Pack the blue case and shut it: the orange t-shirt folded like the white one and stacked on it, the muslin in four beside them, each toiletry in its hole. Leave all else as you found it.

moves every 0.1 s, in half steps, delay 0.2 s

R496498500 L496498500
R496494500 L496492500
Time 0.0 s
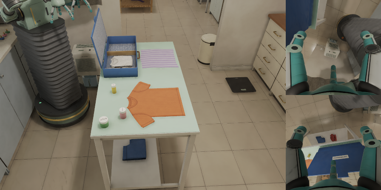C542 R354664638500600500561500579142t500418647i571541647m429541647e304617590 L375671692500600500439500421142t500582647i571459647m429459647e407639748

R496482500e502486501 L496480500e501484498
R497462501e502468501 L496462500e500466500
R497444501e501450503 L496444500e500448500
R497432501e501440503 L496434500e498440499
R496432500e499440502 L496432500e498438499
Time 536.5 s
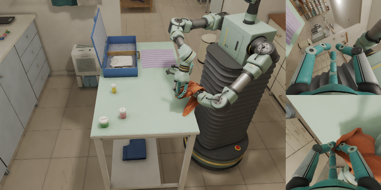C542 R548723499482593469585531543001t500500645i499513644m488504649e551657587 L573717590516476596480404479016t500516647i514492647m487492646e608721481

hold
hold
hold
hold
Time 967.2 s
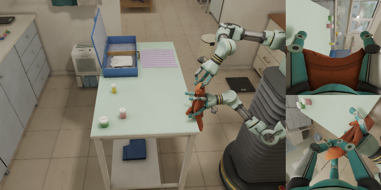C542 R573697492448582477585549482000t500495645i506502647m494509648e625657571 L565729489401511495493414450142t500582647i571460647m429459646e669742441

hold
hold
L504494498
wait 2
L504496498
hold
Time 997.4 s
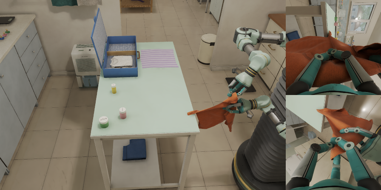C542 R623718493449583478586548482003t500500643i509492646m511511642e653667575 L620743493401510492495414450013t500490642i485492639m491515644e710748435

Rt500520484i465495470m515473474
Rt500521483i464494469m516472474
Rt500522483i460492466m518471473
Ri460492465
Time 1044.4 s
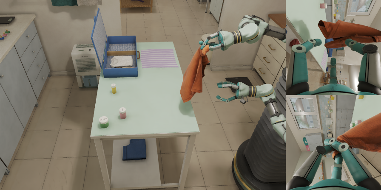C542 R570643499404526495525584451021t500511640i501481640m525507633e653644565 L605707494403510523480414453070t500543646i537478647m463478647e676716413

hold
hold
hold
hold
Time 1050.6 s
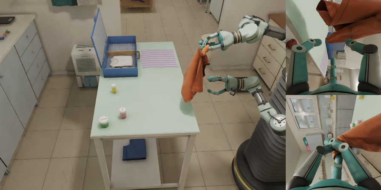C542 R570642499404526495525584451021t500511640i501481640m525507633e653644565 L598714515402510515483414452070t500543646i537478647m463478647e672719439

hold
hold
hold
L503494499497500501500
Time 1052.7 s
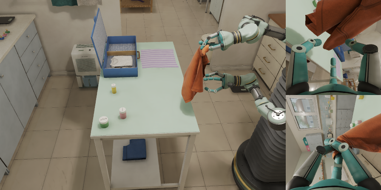C542 R570642499404526495525584451021t500511640i501481640m525507633e653644565 L592709514401510511489401490070t500543646i537478647m463478647e666708439

L471496501482500503500
L465500499485500502500
L458500502487500501500
L456502503490500501500
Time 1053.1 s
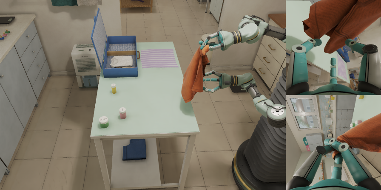C542 R570642499404526495525584451021t500511640i501481640m525507633e653644565 L587709514401510510490401502070t500543646i537478647m463478647e663704440

L457502504490500501500
L461500502
L476500501496500500500
hold
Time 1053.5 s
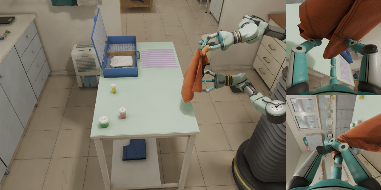C542 R570643499404526495525584451021t500511640i501481640m525507633e653644565 L579709514401510509491401508070t500543646i537478647m463478647e662700443

hold
hold
hold
hold
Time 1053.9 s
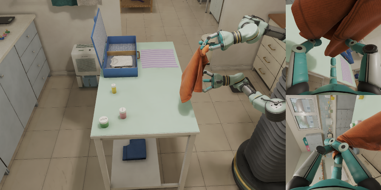C542 R570642499404526495525584451021t500511640i501481640m525507633e653644565 L577710515401510509491401509070t500543646i537478647m463478647e661698444

hold
hold
hold
hold
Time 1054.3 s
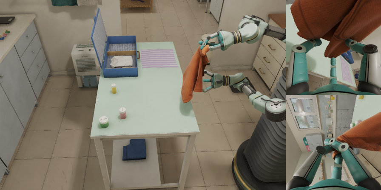C542 R570642499404526495525584451021t500511640i501481640m525507633e653644565 L577710515401510509490401509070t500543646i537478647m463478647e661698444

hold
hold
hold
hold
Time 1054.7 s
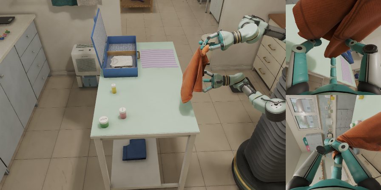C542 R570642499404526495525584451021t500511640i501481640m525507633e653644565 L577710515401510509491401509070t500543646i537478647m463478647e661698444

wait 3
L502498501497500501500t500505500i504498500m495498500
L502500504494500501500
L501500506492500502500i504498500m496498500
L500500507490500501500
L499500506490500501500
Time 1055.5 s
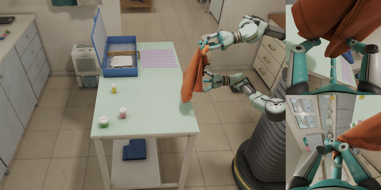C542 R570642499404526495525584451021t500511640i501481640m525507633e653644565 L577710515401510509491401510077t500547646i540477647m460477647e661698444

L499500506488502500500
L492500505490502501500
L486500500490502501500
L479498499
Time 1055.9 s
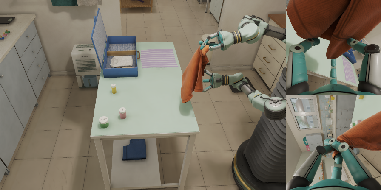C542 R570642499404526495525584451021t500511640i501481640m525507633e653644565 L576710516401510508491402516080t500548646i541476647m459476647e661697446

L478498498494500501500
L484496499
hold
hold
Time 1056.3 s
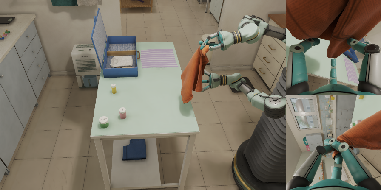C542 R570642499404526495525584451021t500511640i501481640m525507633e653644565 L573711516401510509492402521080t500548646i541476647m459476647e660695448

hold
hold
hold
hold
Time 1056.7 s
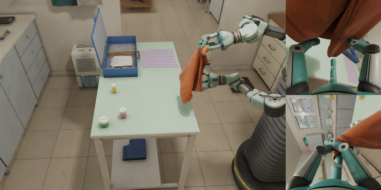C542 R570642499404526495525584451021t500511640i501481640m525507633e653644565 L572711517401510508492403521080t500548646i541476647m459476647e660695448

hold
hold
hold
hold
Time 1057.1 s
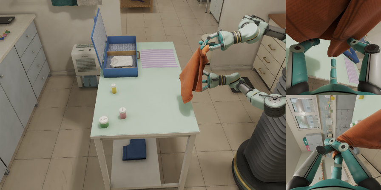C542 R570642499404526495525584451021t500511640i501481640m525507633e653644565 L572711517401510509492403521080t500548646i541476647m459476647e660695448

hold
L502498497
Lt500495500i496502500m504502500
hold
L504496498t500495500i496502500m504502500
L505494496t500495500i496503500m504502500
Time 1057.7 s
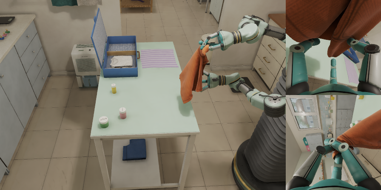C542 R570642499404526495525584451021t500511640i501481640m525507633e653644565 L572711516401510509492403521079t500547646i541476647m459477647e660695448

L503494495t500495500i496503500m504502500
L503494495t500495500i496503500m504503500
Lt500495500i495502500m504503500
L503494495t500495500i495502500m505503500
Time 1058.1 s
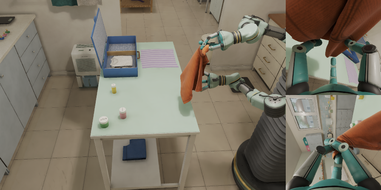C542 R570642499404526495525584451021t500511640i501481640m525507633e653644565 L572711516401510508492403521066t500540646i536480647m464479647e660695448

Lt500496500i495502500m505502500
L503494495t500496500i495503500m505502500
L503494495t500496500i496503500m505503500
Lt500496500i496503500m505503500
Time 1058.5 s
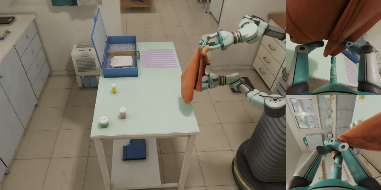C542 R570642499404526495525584451021t500511640i501481640m525507633e653644565 L572710516401510509492403521054t500534646i530482647m469482647e660694447

L503494495t500496500i495503500m505503500
Lt500496500i495503500m505503500
L502494497t500496500i495503500m505503500
L502494497t500496500i495503500m505503500
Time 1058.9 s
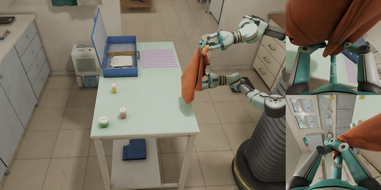C542 R570642499404526495525584451021t500511640i501481640m525507633e653644565 L572710515401510508492403521043t500529646i525485647m475485647e660694447

Lt500496500i495503500m505503500
Lt500496500i495503500m505503500
L504496498t500496501i495503500m505503500
Lt500496501i495503500m505503500
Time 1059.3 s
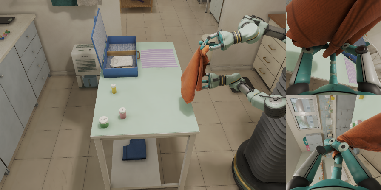C542 R570642499404526495525584451021t500511640i501481640m525507633e653644565 L572710515401510508492403521030t500524646i519489647m481489647e660694446

Lt500495500i495503500m505503500
Lt500494500i495503500m505503500
Lt500494500i495503500m505503500
Lt500494500i495503500m505503500
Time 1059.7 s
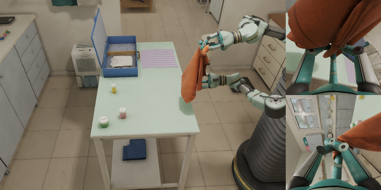C542 R570642499404526495525584451021t500511640i501481640m525507633e653644565 L572709514401510508492403521018t500519647i514492647m487492647e660694446

Lt500494499i495503499m505503499
Lt500494499i494503499m506503499
Lt500494499i494503499m506503499
Lt500495500m506503499
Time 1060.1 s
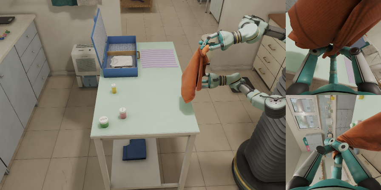C542 R570642499404526495525584451021t500511640i501481640m525507633e653644565 L572710514401510508492403521005t500512647i509495647m492495647e660694446

Lt500494499i498501498m507504498
Lt500497498i494503497m505502497
Lt500491495i487508493m512506493
Lt500487493i480511489m517509489
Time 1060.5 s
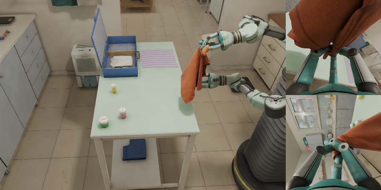C542 R570642499404526495525584451021t500511640i501481640m525507633e653644565 L572710514401510508492403521002t500509648i509495649m493497649e660694446

Lt500484491i477513485m521511486
hold
hold
hold
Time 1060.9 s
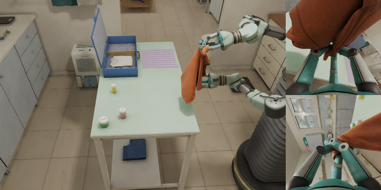C542 R570642499404526495525584451021t500511640i501481640m525507633e653644565 L572710514401510508492403521001t500509647i509496648m494498648e660694446

hold
hold
hold
hold
